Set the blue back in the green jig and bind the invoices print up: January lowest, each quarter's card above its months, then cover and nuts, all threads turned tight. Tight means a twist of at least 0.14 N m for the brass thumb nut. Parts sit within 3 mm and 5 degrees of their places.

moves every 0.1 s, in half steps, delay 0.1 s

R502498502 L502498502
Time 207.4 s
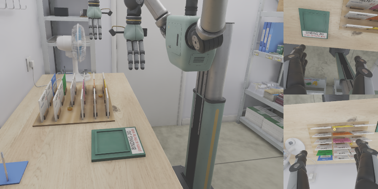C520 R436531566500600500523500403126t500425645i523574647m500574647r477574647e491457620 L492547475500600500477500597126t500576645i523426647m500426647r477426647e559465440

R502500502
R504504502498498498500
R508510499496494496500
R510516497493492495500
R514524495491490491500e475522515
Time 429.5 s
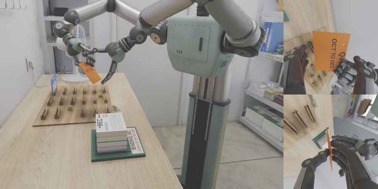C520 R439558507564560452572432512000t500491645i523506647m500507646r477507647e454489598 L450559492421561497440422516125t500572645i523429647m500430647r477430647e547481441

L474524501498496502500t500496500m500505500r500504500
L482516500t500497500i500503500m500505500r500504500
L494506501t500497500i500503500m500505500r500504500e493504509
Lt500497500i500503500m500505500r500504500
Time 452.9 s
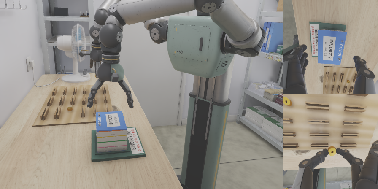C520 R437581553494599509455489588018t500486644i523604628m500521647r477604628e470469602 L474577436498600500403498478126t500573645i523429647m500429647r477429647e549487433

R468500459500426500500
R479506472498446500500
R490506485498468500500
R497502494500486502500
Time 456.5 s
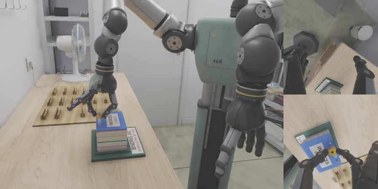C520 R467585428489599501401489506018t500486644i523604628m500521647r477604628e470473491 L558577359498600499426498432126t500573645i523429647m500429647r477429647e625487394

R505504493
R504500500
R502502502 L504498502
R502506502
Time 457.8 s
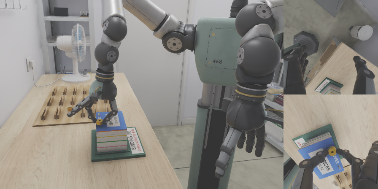C520 R467589426489599501401489510018t500486644i523604628m500521647r477604628e469475487 L558577359498600499426498432126t500573645i523429647m500429647r477429647e625487394

R500500498497600494500
R498500498495612494500
R498498498493616495500
R498498498493616495500
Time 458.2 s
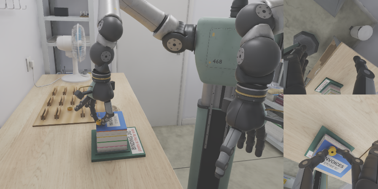C520 R467589425496600504436494576018t500486644i523604628m500521646r477604628e466480488 L558577359498600499426498432126t500573645i523429647m500429647r477429647e625487394

R496500500494618497500
R496500500494616499500e478536520
R496498500494618501500
R496498500496616500500
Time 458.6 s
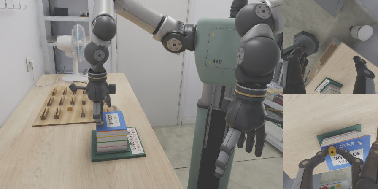C520 R466589425500600501518499598018t500486644i523604628m500521646r477604628e461487493 L558577360498600499426498432126t500573645i523429647m500429647r477429647e625487394

R496498502498618500500
R496498502500616500500
R496500504500616500500
R496498504500616502500
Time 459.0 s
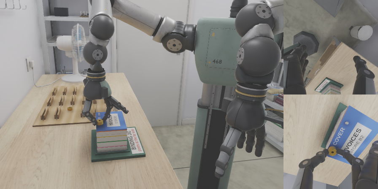C520 R465589426501600500587499549018t500486644i523604628m500522646r477604628e459490495 L558577359498600499426498432126t500573645i523429647m500429647r477429647e625487394

R499498506500616502500e490520503
R499500506500616500500
R501500506500618500500e500498500
R501498506500618502500
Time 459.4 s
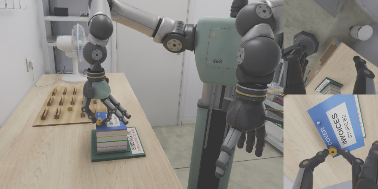C520 R465590427501600500594499465018t500487644i523604628m500522646r477604628e458493497 L558577359498600499426498432126t500573645i523429647m500429647r477429647e625487394

R503498506500616502500
R503498506500616502500e504494496
R502498504500616500500
R504498504500618500500
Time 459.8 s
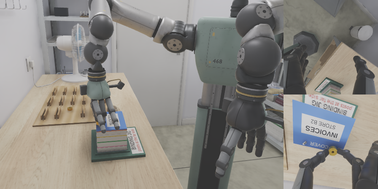C520 R465590427500600500534500406018t500487644i523604628m500523647r477604628e458493497 L558577360498600499426498432126t500573645i523429647m500429647r477429647e625487394

R504498502500618500500e505492487
R504498502502614500500
R504498502502608500500
R504498500500590500500
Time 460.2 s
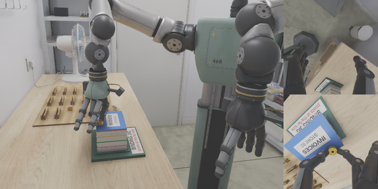C520 R466590428501600500449500414018t500487644i523604628m500522646r477604628e458493497 L558577359498600499426498432126t500573645i523429647m500429647r477429647e625487394

R502498502500556502500
hold
hold
hold
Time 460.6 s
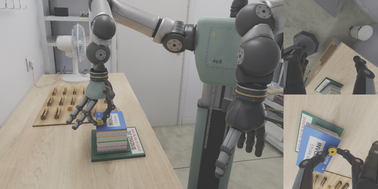C520 R467590427500600500423500436018t500486644i523604628m500522646r477604628e458494497 L558577359498600499426498432126t500573645i523429647m500429647r477429647e625487394

R496498498t500498501i500501499m500491498
R493496495t500499500i500501500m500499500
Rm500501500
R498498500500496500500m500503500
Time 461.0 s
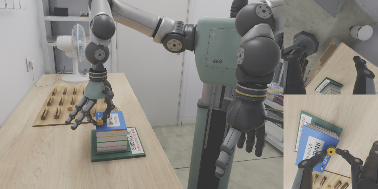C520 R466589427500600500423500436021t500481646i523603628m500520646r477604628e458493496 L558577360498600499426498432126t500573645i523429647m500429647r477429647e625487394

R500498500500482500500t500503498i500499501m500503500
R500498500500464500500t500502499i500498502m500503500
R500498500500432502500t500498499m500506500
R500498500498404502500t500492499i500501500m500506500r500499501
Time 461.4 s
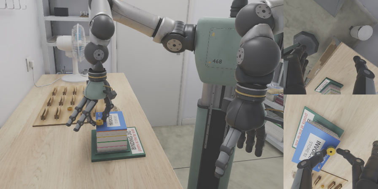C520 R466590427500600500444500417026t500480645i523602629m500524646r477604628e458492496 L558577359498600499426498432126t500573645i523429647m500429647r477429647e625487394

R500498500498388500500t500490499i500501500m500504500
R502496500500386500500t500491499m500501500
R504496502500390502500t500496500m500499500
R504496502500390502500m500498500
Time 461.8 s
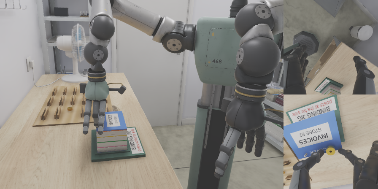C520 R465590426500600500523500403039t500471644i523603629m500528646r477603629e460488495 L558577359498600499426498432126t500573645i523429647m500429647r477429647e625487394

R504498502500388500500t500501500
R502498502500388500500
R502498502500390500500
R502498502500390500500
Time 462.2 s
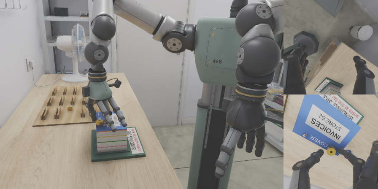C520 R465590426500600500588500453036t500472644i523603629m500526646r477603629e462484493 L558577359498600499426498432126t500573645i523429647m500429647r477429647e625487394

R502498502498392500500
R502496502498390500500
R504496502500388502500
R504498502500388502500
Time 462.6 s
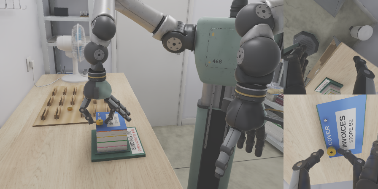C520 R465589426500600500594500533036t500472644i523603629m500526646r477603629e465480492 L558577360498600499426498432126t500573645i523429647m500429647r477429647e625487394

R504498502500390500500
R502498502500388500500
R502498502500390500500
R502498502498390500500
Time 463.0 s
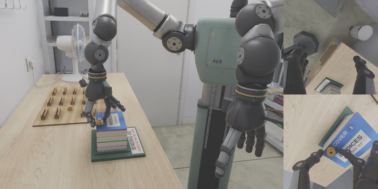C520 R465590426500600500539500592036t500472644i523603629m500526646r477603629e469475489 L558577359498600499426498432126t500573645i523429647m500429647r477429647e625487394

R502498502498390500500e503496494
R502496502500390500500e500502496
R502498502500390500500e501500492
R502498502498390502500e500502496
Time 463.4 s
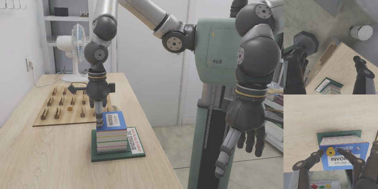C520 R465590426501600500458500591036t500472644i523603629m500526646r477603629e470474489 L558577360498600499426498432126t500573645i523429647m500429647r477429647e625487394

R504498502498390502500
R504496502500390500500e498504496
R502496502500390500500
R502498502500394500500e507492487
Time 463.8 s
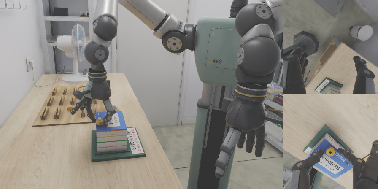C520 R466589426500600500405500530036t500472644i523603629m500526646r477603629e470473489 L558577359498600499426498432126t500573645i523429647m500429647r477429647e625487394

R502498502500400502500
R504498502500412500500
R502498502500448500500
hold
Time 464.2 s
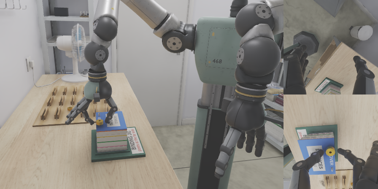C520 R466590426500600500404500471036t500472644i523603629m500526646r477603629e472470487 L558577359498600499426498432126t500573645i523429647m500429647r477429647e625487394

R502498502498498500500
hold
Rt500508501i500501499m500493501r500500499
Rt500510501m500489498
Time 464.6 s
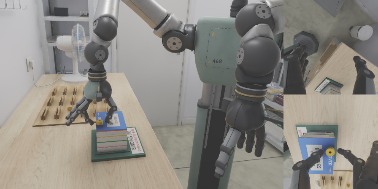C520 R465590426500600500405500470034t500473645i523603629m500525647r477603629e472470487 L558577360498600499426498432126t500573645i523429647m500429647r477429647e625487394

Rm500489497r500501499
Rm500488497
Rt500507499m500489497
Rt500509498m500488496
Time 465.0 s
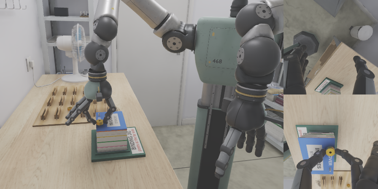C520 R466590426500600500405500470020t500479646i523604628m500517646r477604628e472470487 L558577359498600499426498432126t500573645i523429647m500429647r477429647e625487394

Rt500512497
Rt500514495
Rt500516494
Rt500517493
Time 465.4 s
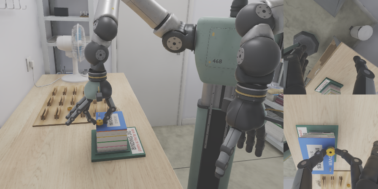C520 R466590426500600500405500470019t500481646i523604628m500518646r477604628e472470487 L558577359498600499426498432126t500573645i523429647m500429647r477429647e625487394

hold
hold
R500496502500538500500
R500496502500578500500
R500498502500602500500
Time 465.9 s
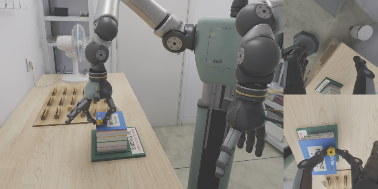C520 R466590426500600500400500497019t500482645i523604628m500518646r477604628e471472488 L558577359498600499426498432126t500573645i523429647m500429647r477429647e625487394

R500498502500614500500
R500496502502616500500
R500496504502616500500
R500498504500618500500
